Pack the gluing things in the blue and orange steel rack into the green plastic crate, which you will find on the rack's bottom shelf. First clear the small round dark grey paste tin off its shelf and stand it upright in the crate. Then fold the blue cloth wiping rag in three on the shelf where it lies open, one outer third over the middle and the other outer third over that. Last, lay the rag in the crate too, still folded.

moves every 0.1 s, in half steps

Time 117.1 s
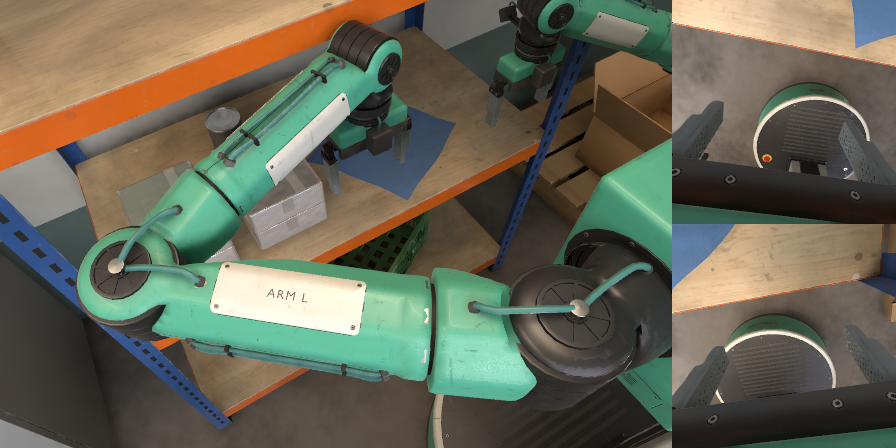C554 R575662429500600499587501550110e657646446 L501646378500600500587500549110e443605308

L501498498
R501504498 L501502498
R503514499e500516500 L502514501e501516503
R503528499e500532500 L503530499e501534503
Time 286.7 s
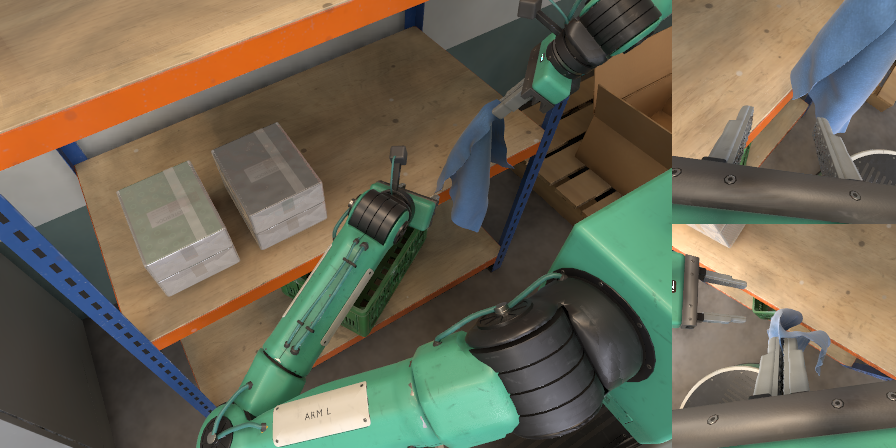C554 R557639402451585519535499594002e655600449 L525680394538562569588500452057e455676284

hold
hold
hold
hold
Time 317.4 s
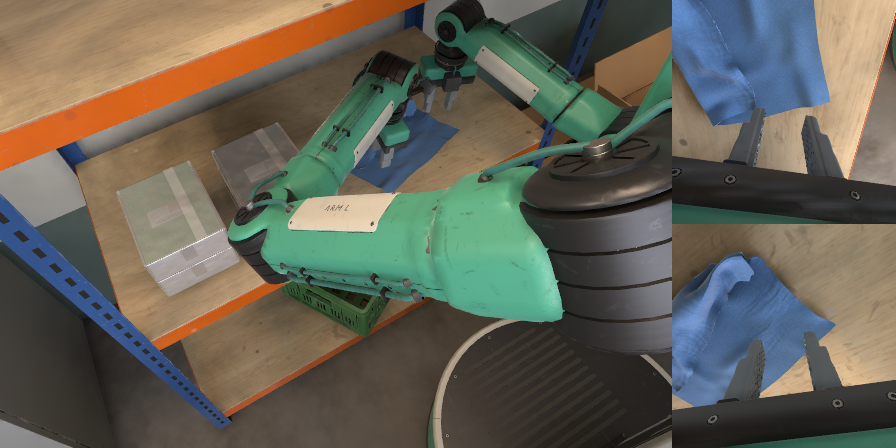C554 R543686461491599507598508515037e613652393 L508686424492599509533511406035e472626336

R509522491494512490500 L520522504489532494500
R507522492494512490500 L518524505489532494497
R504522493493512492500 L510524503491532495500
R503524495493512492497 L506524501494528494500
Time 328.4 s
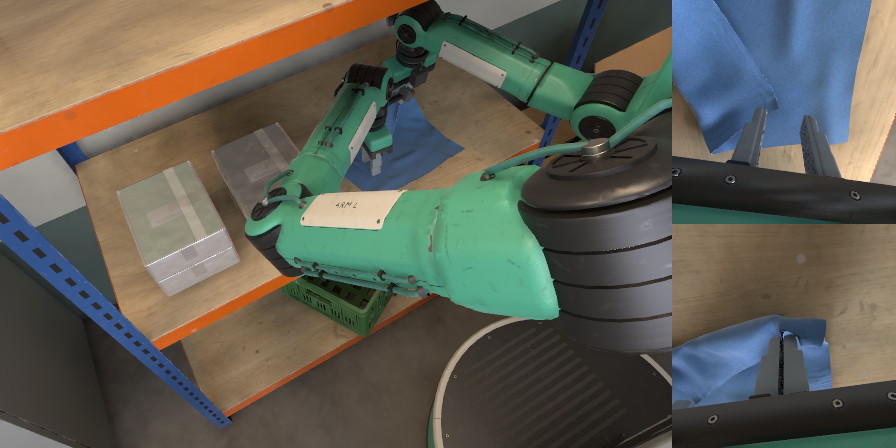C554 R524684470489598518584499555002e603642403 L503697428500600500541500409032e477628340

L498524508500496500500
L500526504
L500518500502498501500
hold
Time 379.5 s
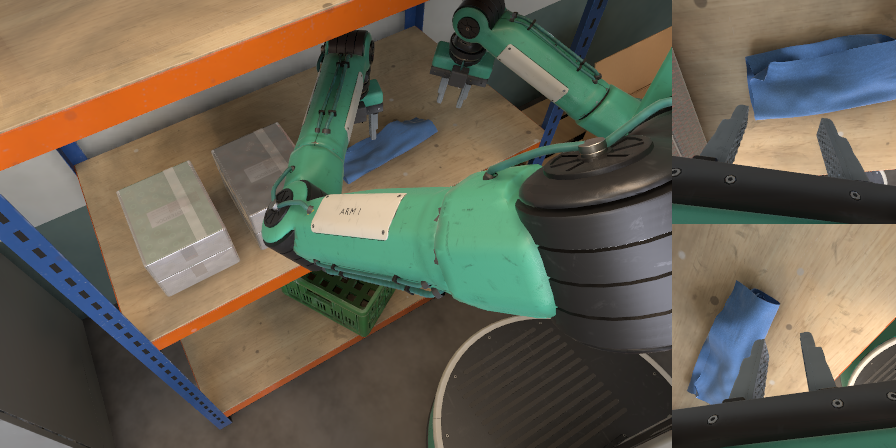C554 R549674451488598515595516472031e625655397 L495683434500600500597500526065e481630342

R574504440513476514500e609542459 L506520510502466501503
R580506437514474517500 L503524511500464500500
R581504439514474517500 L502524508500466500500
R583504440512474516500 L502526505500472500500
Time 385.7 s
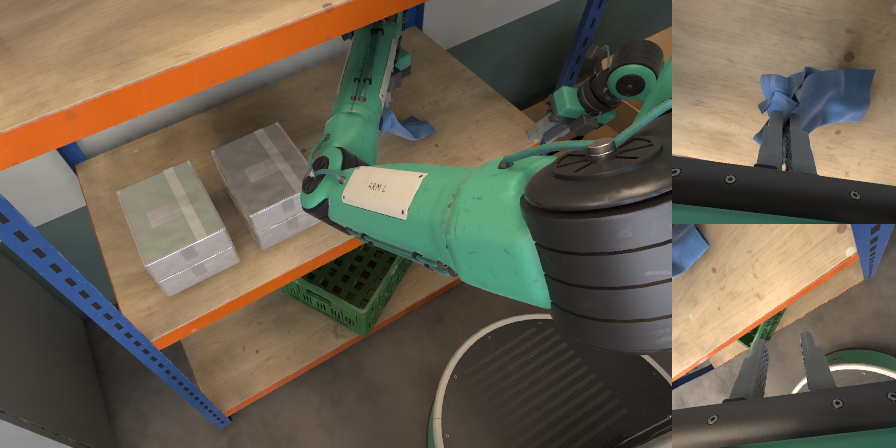C554 R587676424459588524591539514031e686661370 L510674447500600500583500555004e493629355

L522456510
L511474504
L504490500
hold
hold
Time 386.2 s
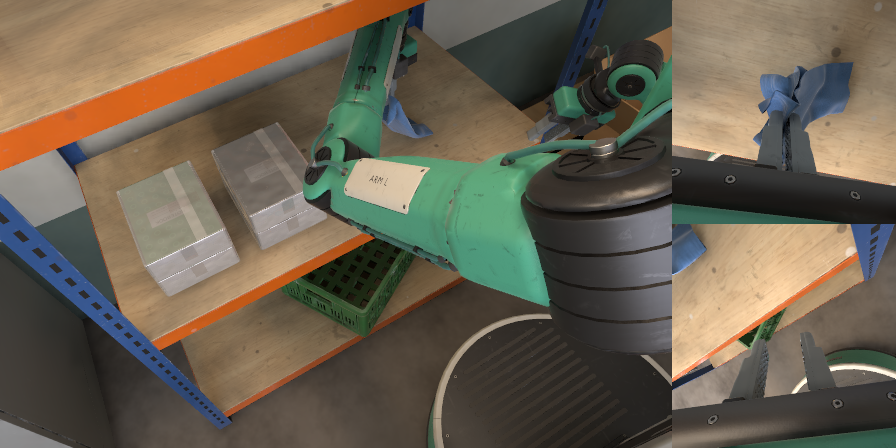C554 R587676424459588524591539514031e686661370 L512669448500600500583500555004e494627358

L502492496507500492500e490502490
L504484493513498484500e481510476
L505480491519496478500
L507476490522494473500
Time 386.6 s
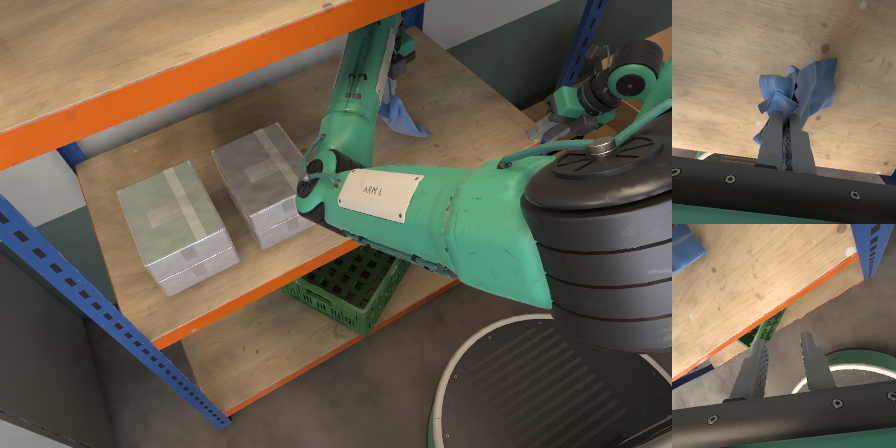C554 R587676424459588524591539514031e686661370 L513667447509599508582487556004e491629353

L507474488522494471500
L507472488525494470500
L508472489525494470500
L509472487524496472500
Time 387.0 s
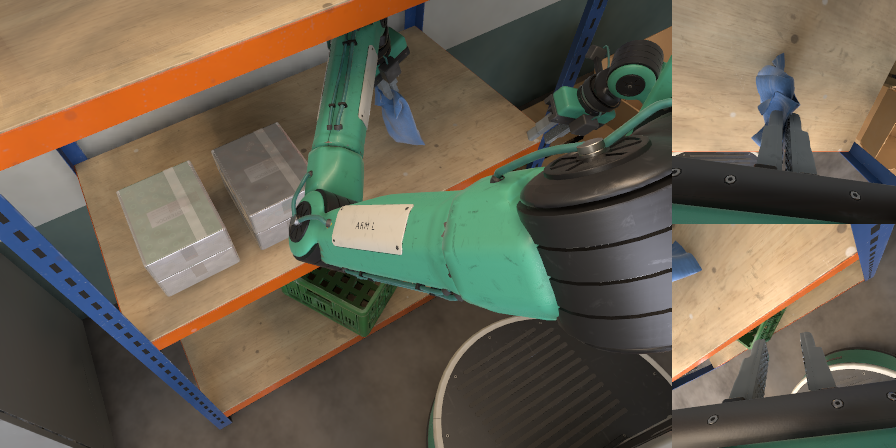C554 R587676424459588524591539514031e686661370 L515662445529592526574461555004e488637342

L510474485524496472500
L511476481523494469500
L514476469523494469500
L521474457525496470500
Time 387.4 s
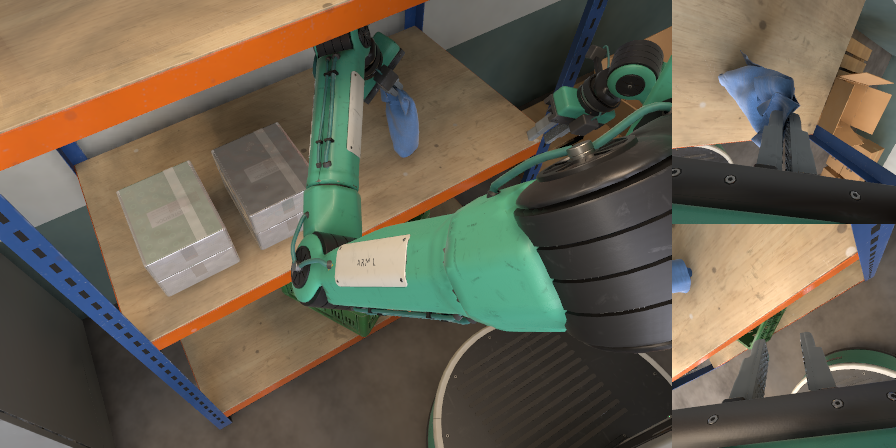C554 R587676424459588524591539514031e686661370 L518657441546578543561438548004e489644330

L527478437525496470500
L535482423525496470500
L538486414524496472500
L542488411522496471500
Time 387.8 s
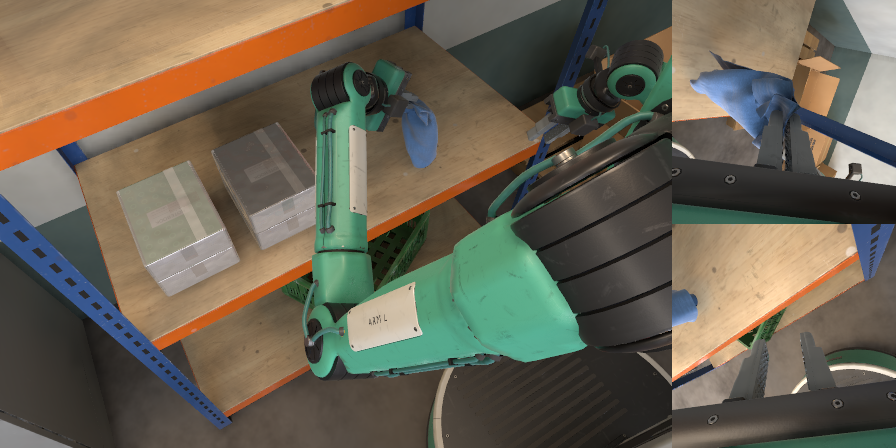C554 R587676424459588524591539514031e686661370 L524653426558558557545419537004e493655308

L540488410523496469500
L540488410525496470500
L538488414524498472500
L535488419522498473500
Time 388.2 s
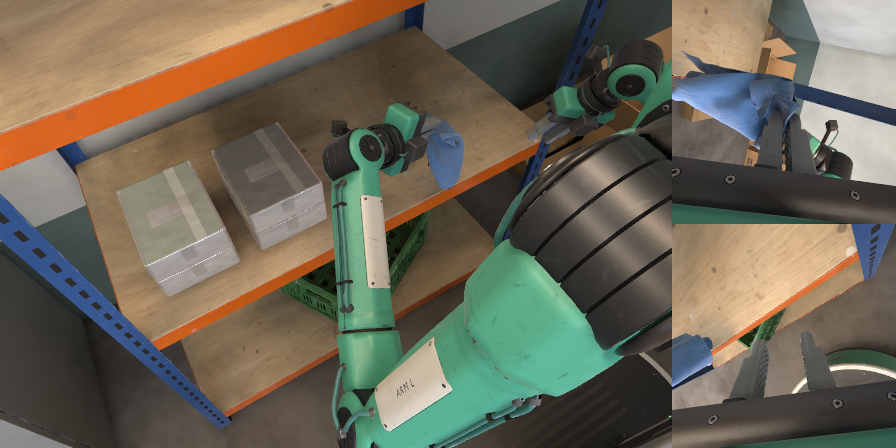C554 R587676424459588524591539514031e686661370 L533650407566534567526406522004e504661283

L526492435517498477500
L519494453513498484500
L512496474
hold
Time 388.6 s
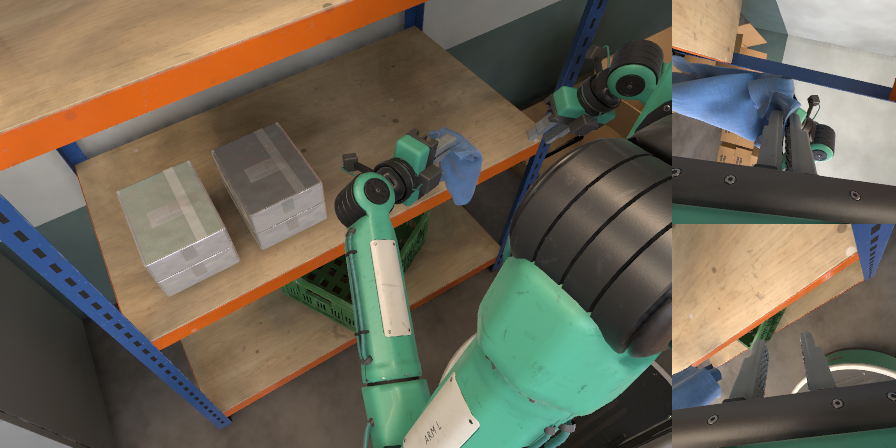C554 R587676424459588524591539514031e686661370 L537649397569519570514402514004e512661269

hold
hold
hold
hold
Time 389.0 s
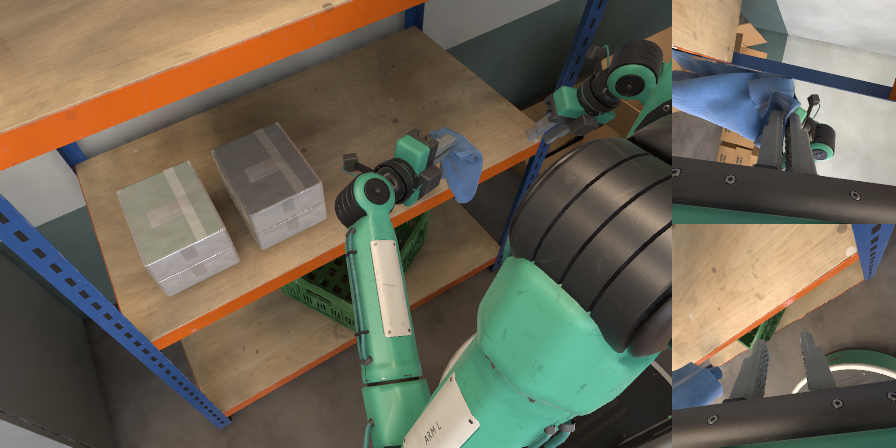C554 R587676424459588524591538514031e686661370 L537649397569519570514402514004e512661269

L503498499501500498500
L504500497
hold
hold
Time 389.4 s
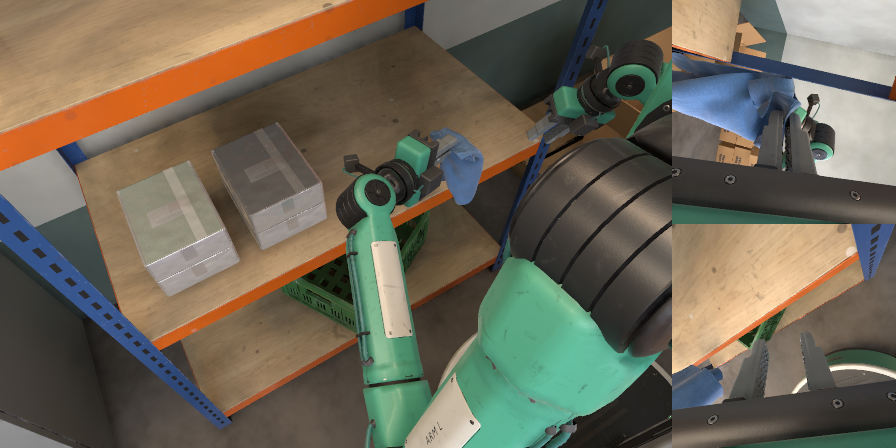C554 R587676424459588524591538514031e686661370 L537650396569519570513402513004e512661269

hold
hold
hold
hold
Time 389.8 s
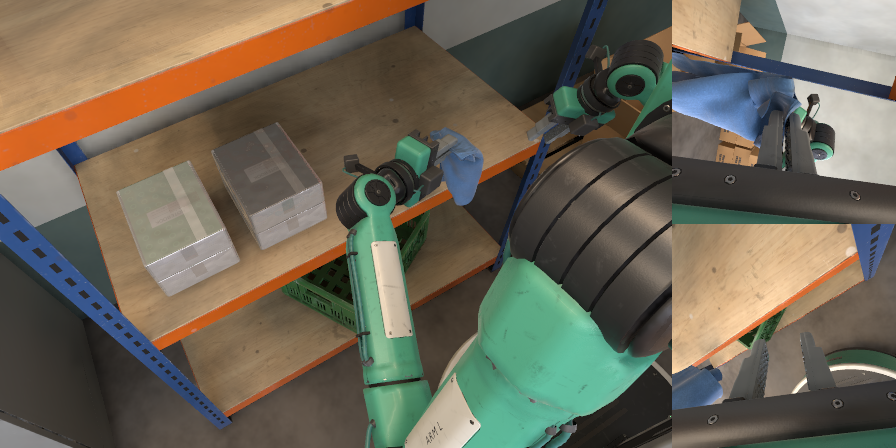C554 R587676424459588524591538514031e686661370 L537650396569519570513402513004e512661269

hold
hold
hold
hold
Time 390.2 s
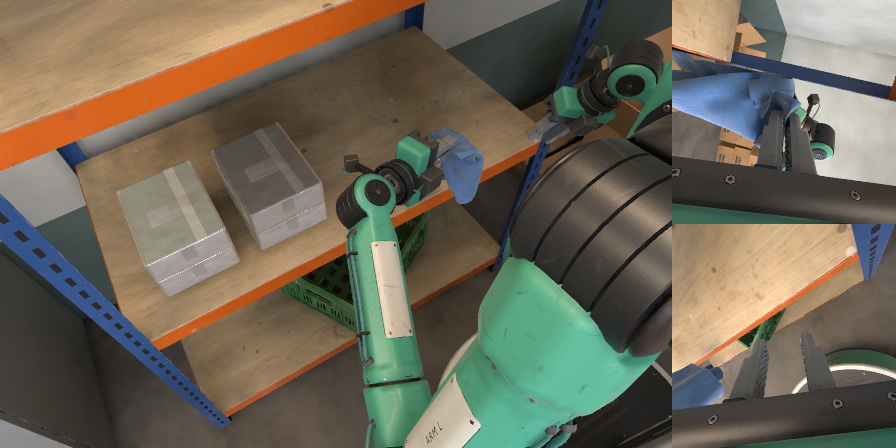C554 R587676424459588524591538514031e686661370 L537650396569519570513402513004e512661269

L508496486
L514494474
L516492470
L515494476
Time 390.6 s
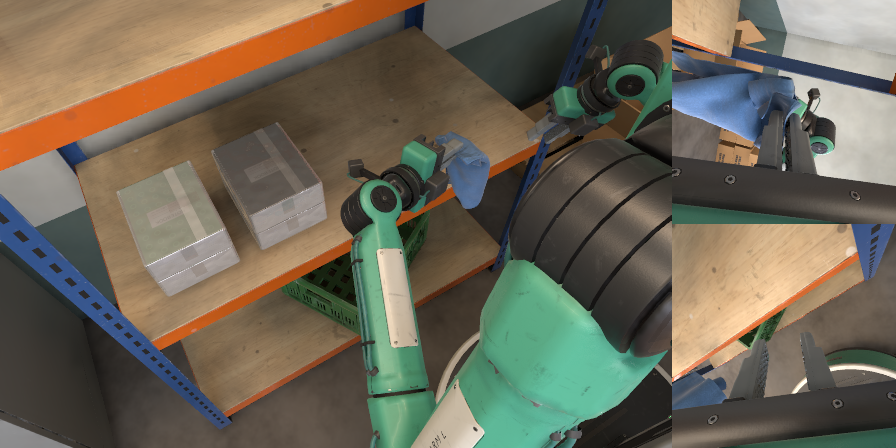C554 R587676424459588524591538514031e686661370 L539649393569519570513402513004e513661264

L509496487
hold
hold
hold
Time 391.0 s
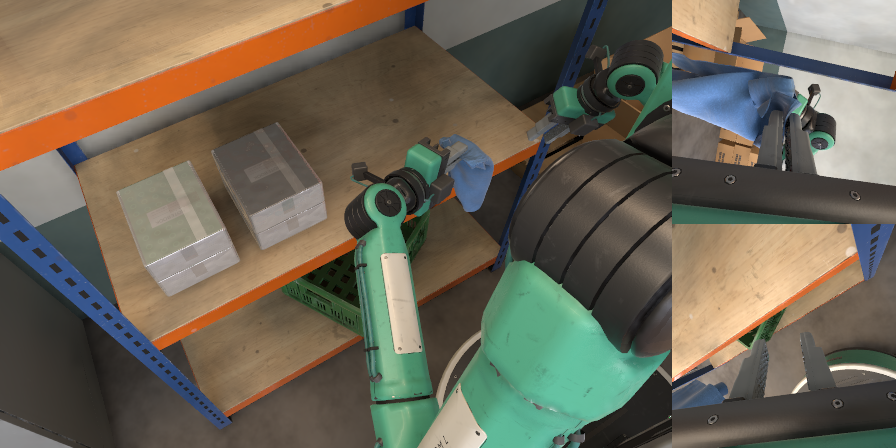C554 R587676424459588524591538514031e686661370 L541648391569519570513402513004e514660263

R501502498 L501502498
R501508498e503508506 L501508498e504512500
R501516498e503518506 L501514498e504522502
R500522500e500526504 L501522498e502528501
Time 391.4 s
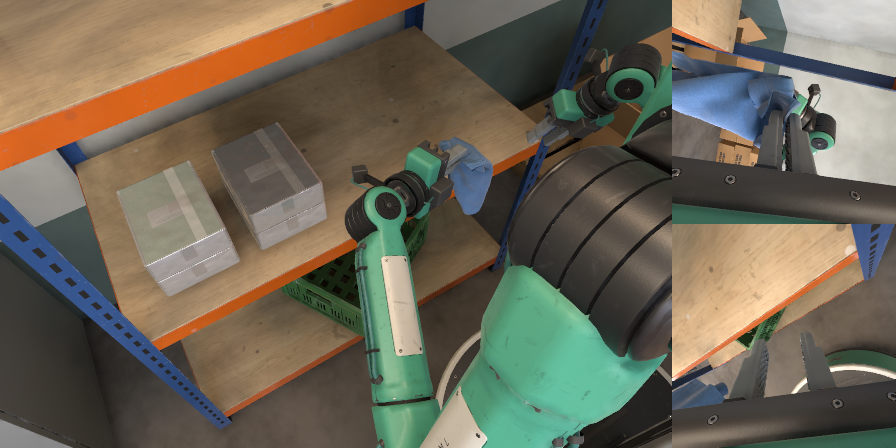C554 R587678424459588524591538514031e687662370 L541650391569519570513402513004e514663263

R500528500e499532502 L500528500e499532502
R501534498e500538500 L501536498e500538500
R501542498e501542498 L501542498e500542500
R501548498e501542498 L501546498e503542499
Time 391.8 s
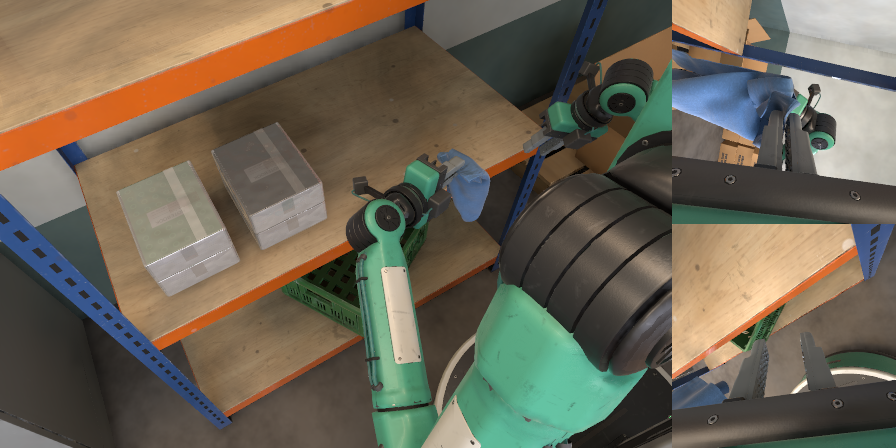C554 R587686424459588524591539514031e687670370 L541658391569519570513402513004e514670263

R501550498e502542496 L501550498e503542499
R501546498e501542498 L501548498e503542499
R500542500e500542500 L501542498e500542500
R500538500e500542500 L500538500e499542502
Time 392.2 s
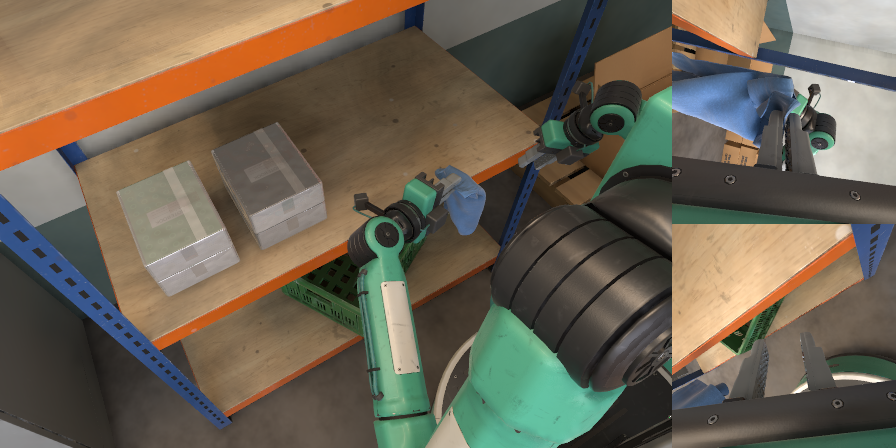C554 R587697424459588524591538514031e687679370 L541669391569519570513402513004e515679263

R501538498e500542500 L500538500e499542502
R501540498e500542500 L501540498e502542501
R501538498e499542502 L501538498e500542500
R501540498e500542500 L501540498e500542500
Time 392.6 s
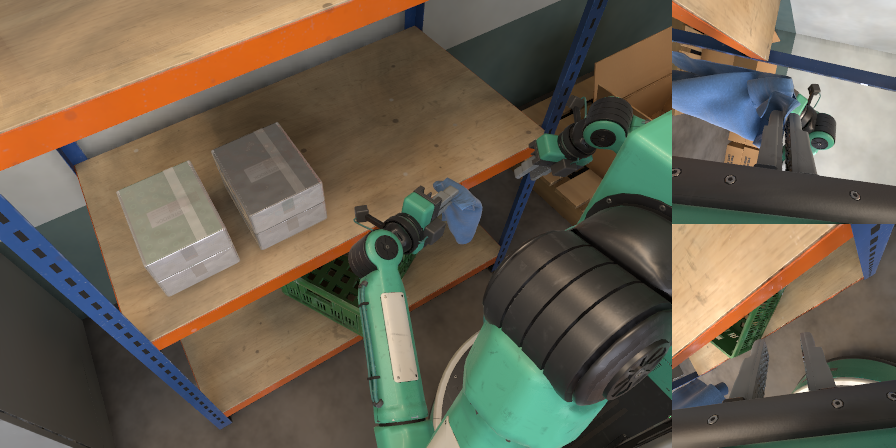C554 R587705424459588524591538514031e687688370 L541678391569519570513402513004e515688263

R500538500e499542502 L501538498e499542502
R500540500e500542500 L501540498e500542500
R501540498e500542500 L500540500e500542500
R501540498e500542500 L500540500e500542500
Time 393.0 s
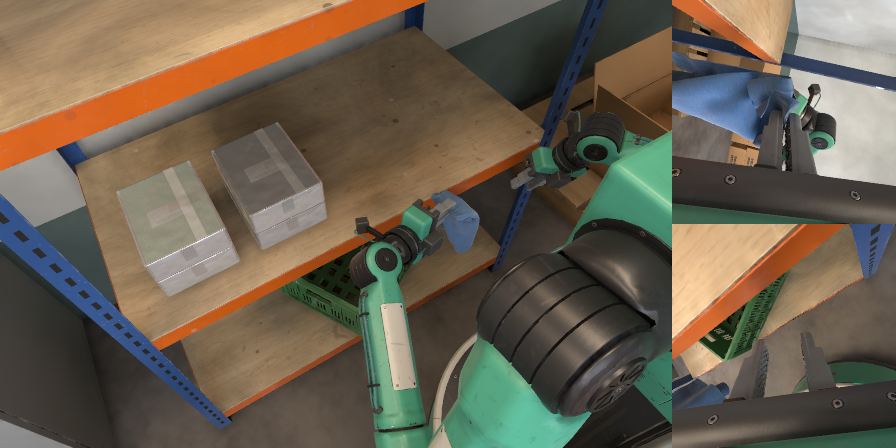C554 R587713424459588524591539514031e687697370 L541686391569519570513402513004e515697263

R501538498e499542502 L501536498e500542500
R500542500e500542500 L501540498e500542500
R500542500e500542500 L501542498e500542500
R501540498e500542500 L500540500e502542501
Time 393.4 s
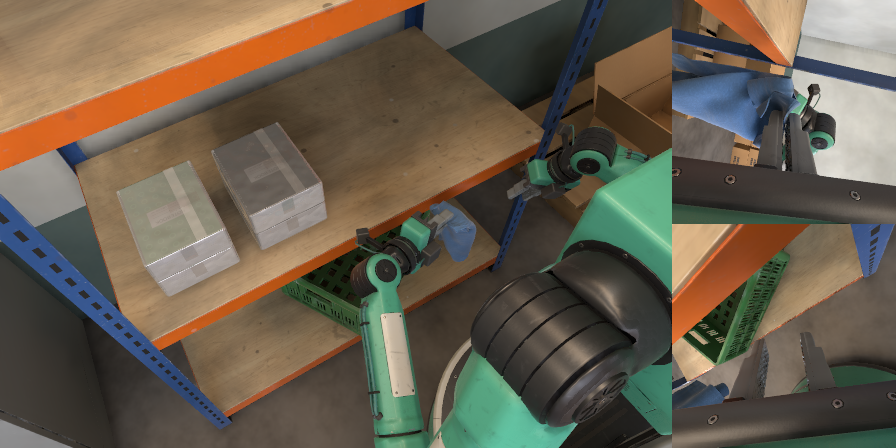C554 R587724424459588524591539514031e687706370 L541696391569519570513402513004e515706263

R501536498e499542502 L500538500e500542500
R500540500e500542500 L501540498e500542500
R500540500e500542500 L501540498e500542500
R501542498e500542500 L501542498e502542501
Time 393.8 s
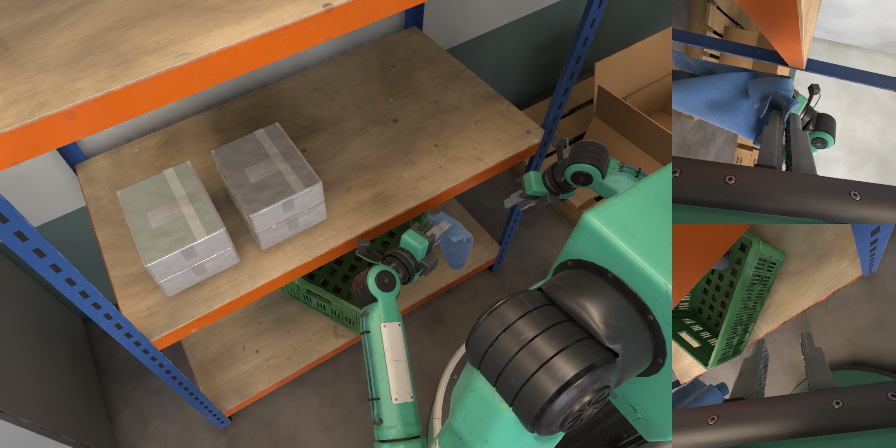C554 R587732424459588524591539514031e687715370 L541705391569519570513402513004e515715263

R501540498e500542500 L500540500e500542500
R500540500e500542500 L500540500e500542500
R500538500e499542502 L501536498e499542502
R500540500e500542500 L501540498e500542500
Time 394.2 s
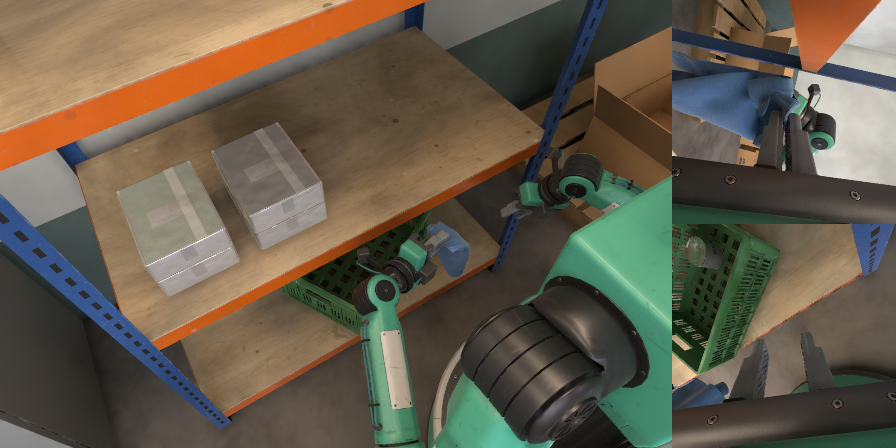C554 R587740424459588524591539514031e687724370 L541713391569519570513402513004e515724263

R501538498e500542500 L501538498e500542500
R501540498e500542500 L500542500e500542500
R500542500e500542500 L500542500e502542501
R500540500e500542500 L501540498e500542500
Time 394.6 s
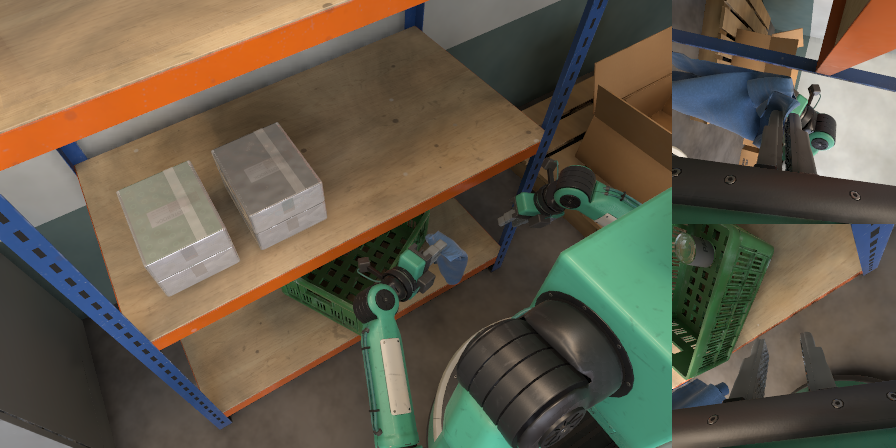C554 R587750424459588524591538514031e687733370 L541723391569519570513402513004e515733263

R501538498e500542500 L501538498e500542500
R501540498e500542500 L501540498e500542500
R500540500e500542500 L500540500e500542500
R500538500e499540502 L500538500e500542500
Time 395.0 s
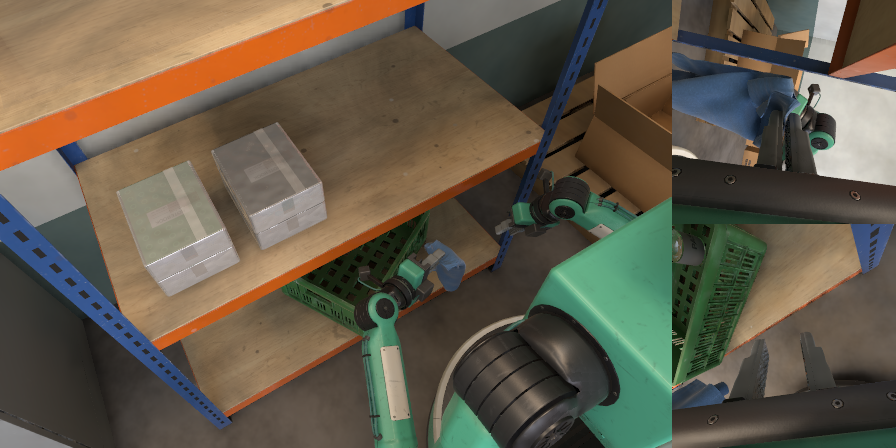C554 R587758424459588524591538514031e687742370 L541730391569519570513402513004e515742263

R500534500e499542502 L500534500e499542502
R500528500e498542504 L501528498e498542504
R500522500e498532504 L501522498e497532501
R501516498e501520503 L500514500e499520502
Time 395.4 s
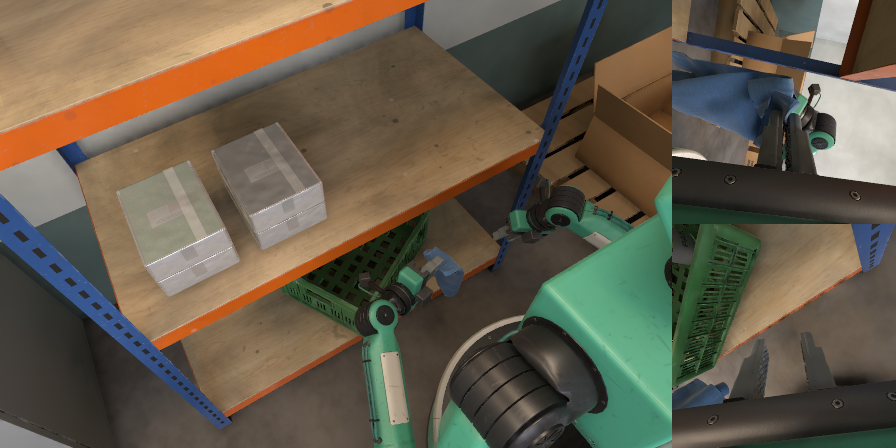C554 R587766424459588524591539514031e687750370 L541738391569519570513402513004e514750263

Re500508500 L500506500e500508500
R500502500
hold
hold
hold
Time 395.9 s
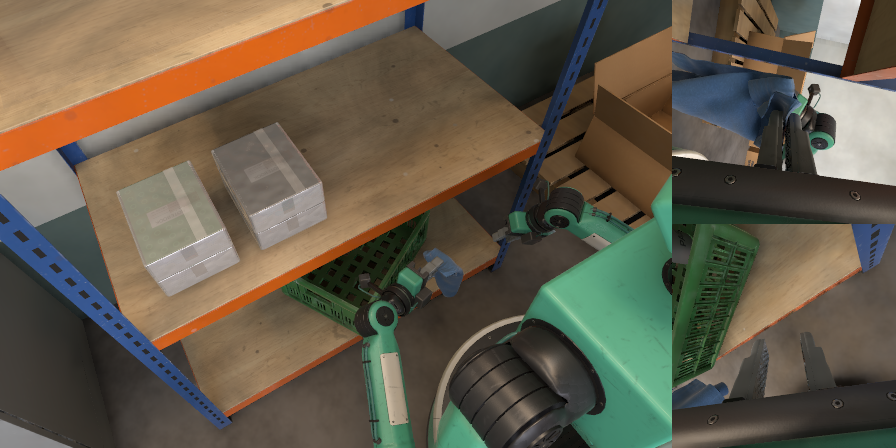C554 R587767424459588524591538514031e686751371 L541739391569519570513402513004e514751263

hold
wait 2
L483496523506496494500
L464492549512492486500
L452490567515488481500
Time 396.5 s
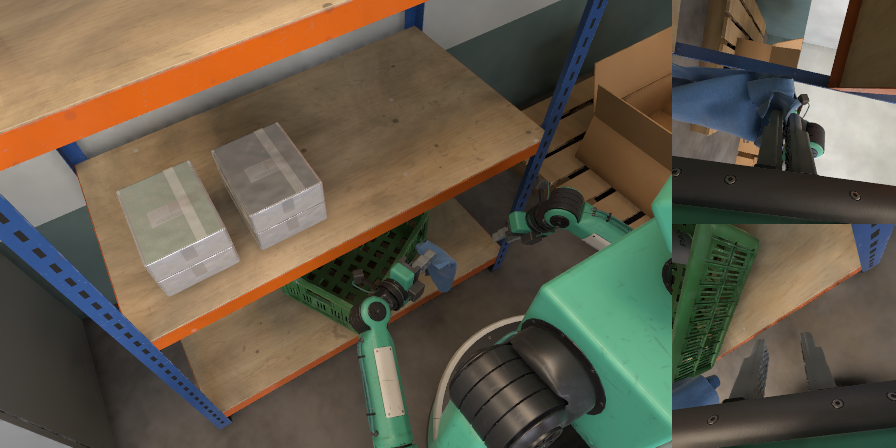C554 R587767424459588524591538514031e687751371 L536738398567510573506401508004e515753267

L447488572516486479500
L444488574517486477500
L444490574517486477500
L446494571511488488500
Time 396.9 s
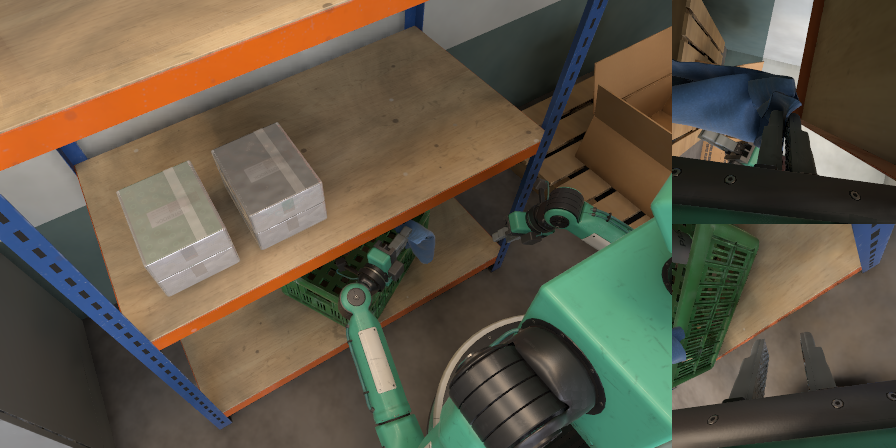C554 R587767424459588524591538514031e686751371 L524736414560491579490401496004e520757282

L450496566504490500500
L450500566500492509500
L452504567498492512500
L456514565496492516500
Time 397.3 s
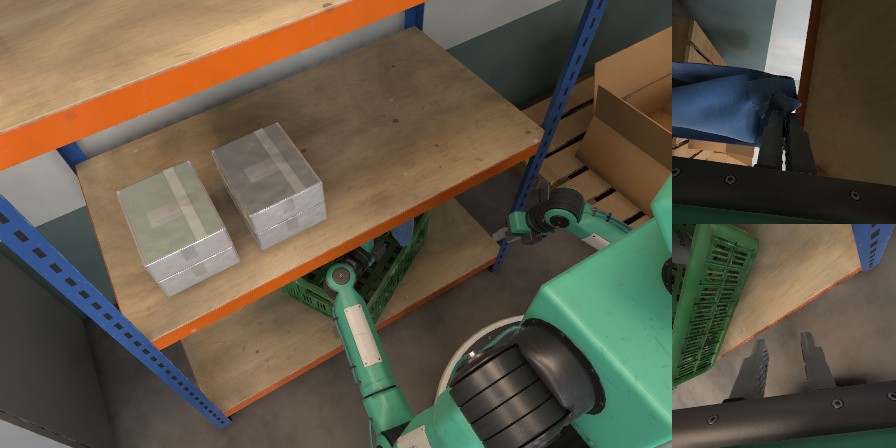C554 R587767424459588524591538514031e687751370 L513737428556495583497400496004e515756295

L466524563492492519500
L481538556486500522500
L497550548480508523500
L508564541477510526500
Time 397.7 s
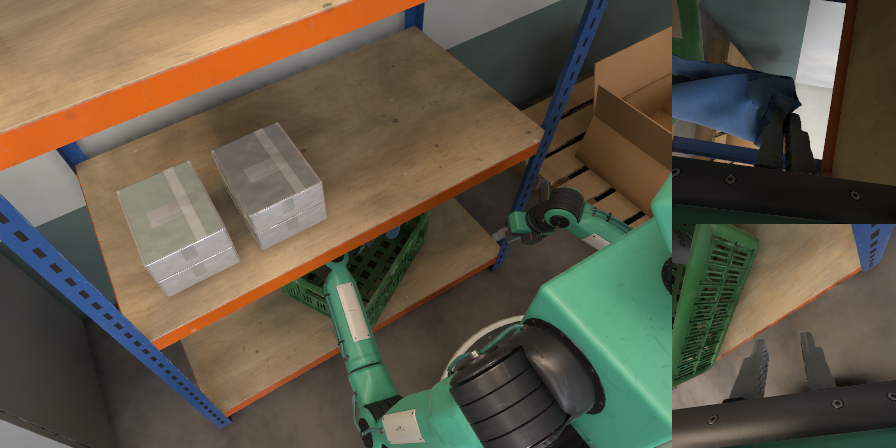C554 R587767424459588524591538514031e687751370 L510746440557513581513401507004e507752306

L516570538476512528500
L518574537476512528500
L517574539477512526500
L517572536477512526500
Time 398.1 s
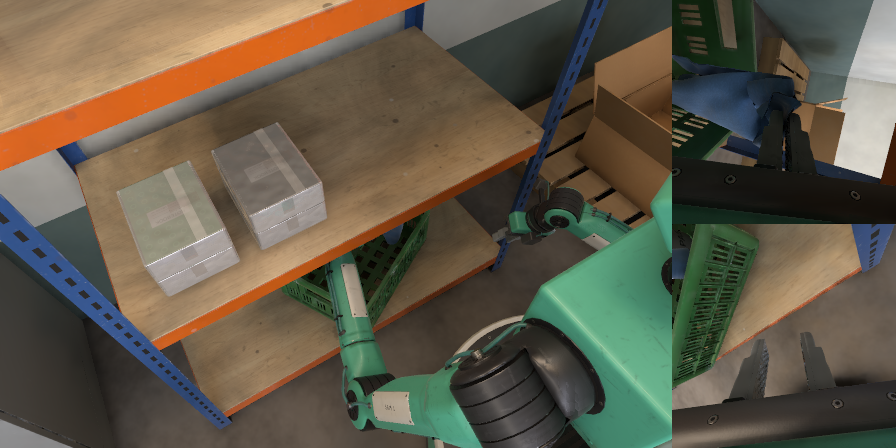C554 R587767424459588524591538514031e687751370 L513761447559535573531407520004e501747317

L514564533479512525500
L512552525482508520500
L508538518487506516500
L504518509
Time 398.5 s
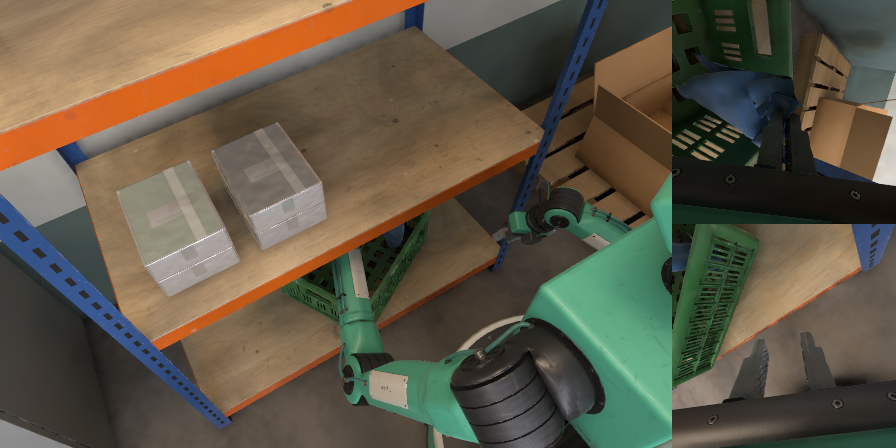C554 R587767424459588524591538514031e687751370 L515773454557553563547416529004e499743327

L501502503
hold
hold
hold
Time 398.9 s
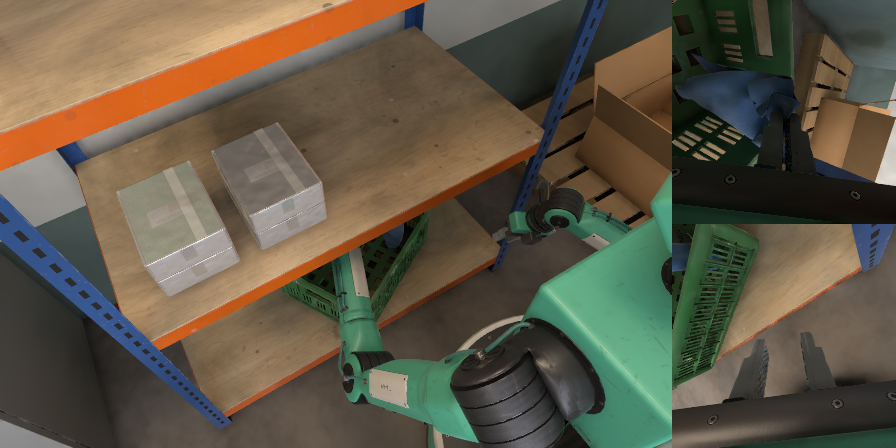C554 R587767424459588524591539514031e687751370 L515773454556554563547417529004e499743328

hold
hold
L500498500
hold
hold
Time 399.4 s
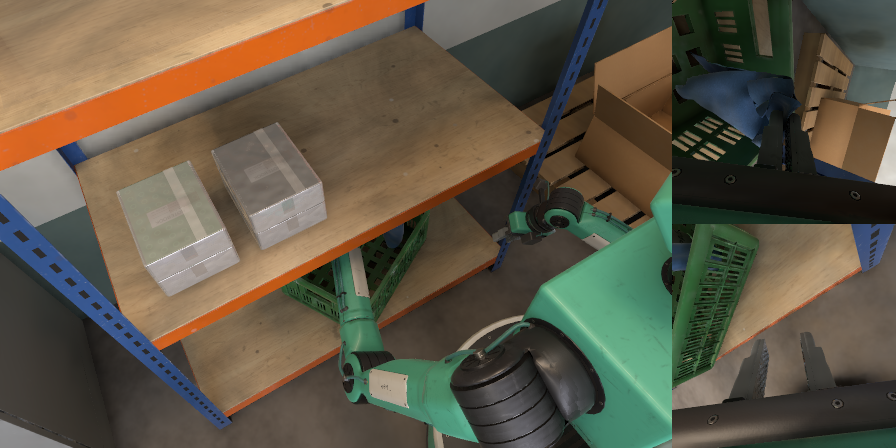C554 R587767424459588524591538514031e687751370 L515773454556554563547417529004e499743328

hold
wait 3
L489514492492500507500
L480530482485500515500
L470544475481500519500
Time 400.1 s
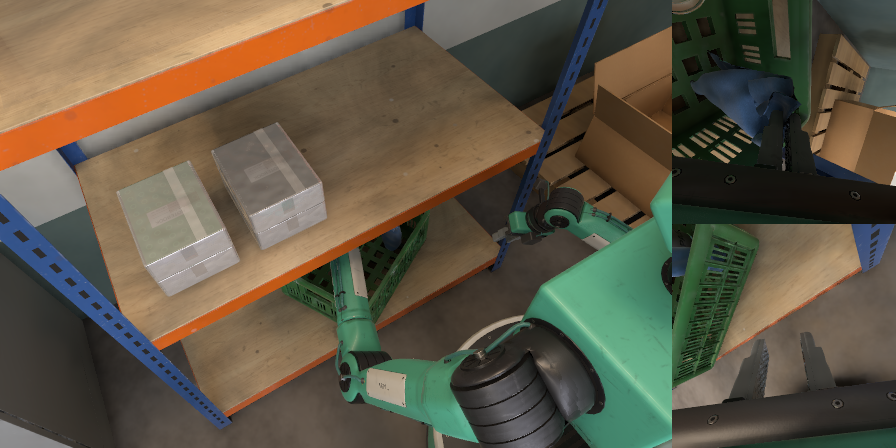C554 R587767424459588524591539514031e687751370 L513778451553562559552422535004e498742327

L465552472477500522500
L460556469473500524500
L461558467472502526500
L461558467473502524500
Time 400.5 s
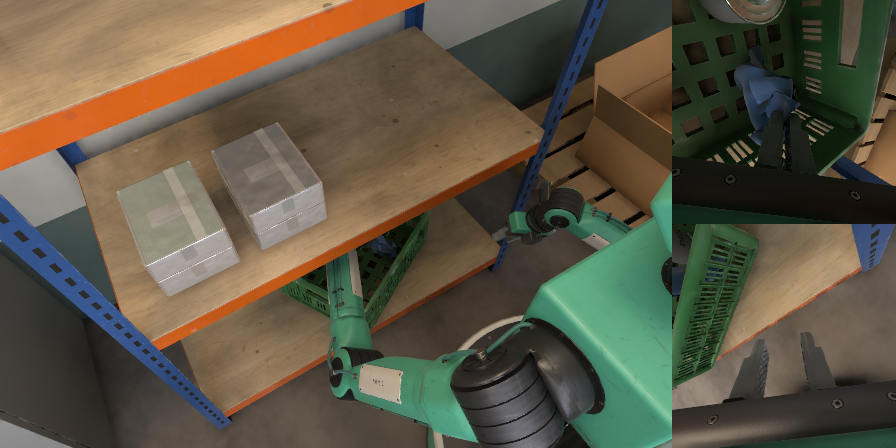C554 R587767424459588524591539514031e687751370 L505789446542578547563438546004e493739328

L461556467476500523500
L459556466476500523500
L459556466476500523500
L460554469474500522500
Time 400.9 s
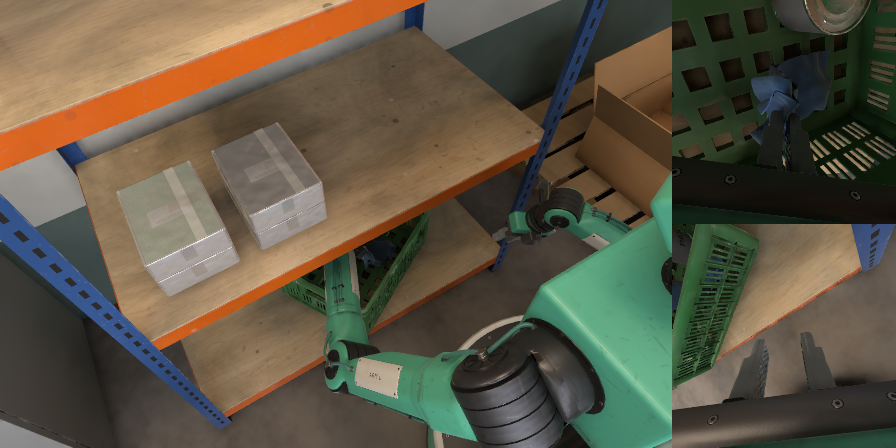C554 R587767424459588524591538514031e687751370 L495803438526592529573461557004e491737330

L461552467474500522500
L457548465477500522500
L456546464481500519500
L455546462481500519500
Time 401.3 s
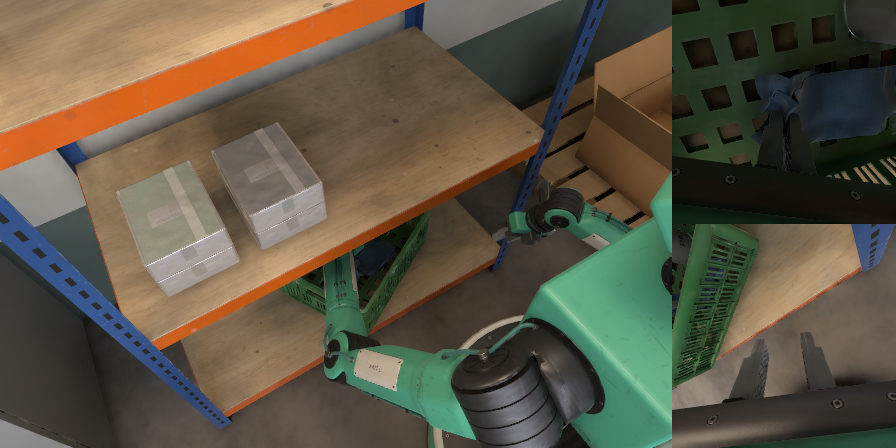C554 R587767424459588524591538514031e687751370 L486813430512598513577482561004e491735334

L456544464481500519500
L460536469482500516500
L470526475486500513500
L484512484
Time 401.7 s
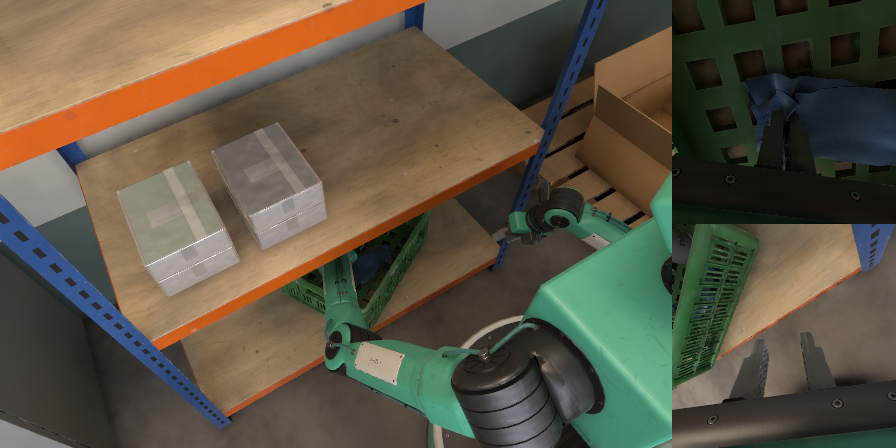C554 R587767424459588524591538514031e687751370 L479821424502600502578497563004e492733337

hold
hold
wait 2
L500502500
L500508500
